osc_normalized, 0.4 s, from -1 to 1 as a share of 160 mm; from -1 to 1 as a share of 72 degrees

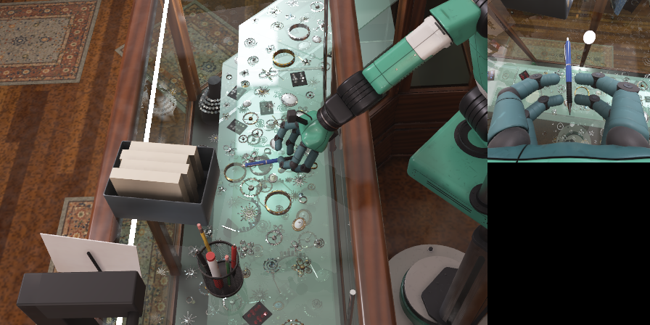R 313 485 13, 41 55 -73, 80 -60 0, 19, tips 18 -19 130, 18 16 129, -18 16 129, -18 -16 129. Camera -289 1034 1139, 47 -34 -81, -69 -72 -10

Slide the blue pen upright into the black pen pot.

[-0.001, -0.001, -0.004, 0.000, 0.000, 0.000, 0.79, 0.000, 0.039, 0.007, 0.000, -0.023, 0.001, 0.000, -0.018, 0.005, 0.000, 0.019, 0.004]
